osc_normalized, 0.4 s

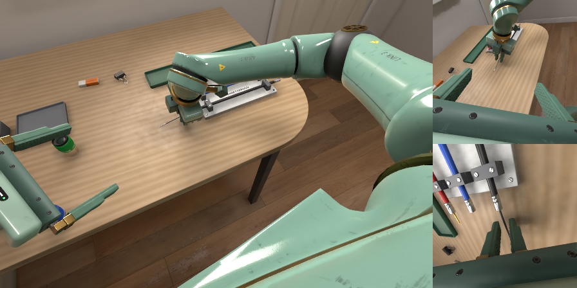R 548 -176 825, 38 3 -93, -92 12 -37, 16. L 399 46 998, 38 -80 -46, -88 -17 -43, 110. Camera 149 -39 1300, 46 -29 -84, -54 -84 0

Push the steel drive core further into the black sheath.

[0.010, 0.132, -0.016, 0.000, 0.000, 0.000, 0.71, 0.000, -0.002, 0.000, 0.000, 0.000, 0.000, -1.00]
